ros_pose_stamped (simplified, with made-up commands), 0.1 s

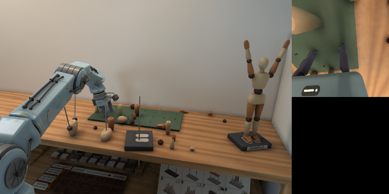R 764 30 27, 0 -27 -96, -100 0 0, 67. Camera -297 -430 541, 91 22 -34, 24 -97 2
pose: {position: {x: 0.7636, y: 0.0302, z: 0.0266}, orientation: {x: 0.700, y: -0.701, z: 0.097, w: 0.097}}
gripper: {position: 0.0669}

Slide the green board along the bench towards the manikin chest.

pose: {position: {x: 0.7638, y: 0.0514, z: 0.0266}, orientation: {x: 0.707, y: -0.695, z: 0.094, w: 0.092}}
gripper: {position: 0.0580}
